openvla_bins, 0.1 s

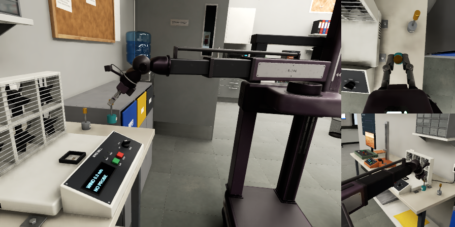R -240 -47 836, -66 72 22, -1 -30 95, 17. Camera 367, 5 -95 -30

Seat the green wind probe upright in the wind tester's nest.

128 128 128 128 128 128 49
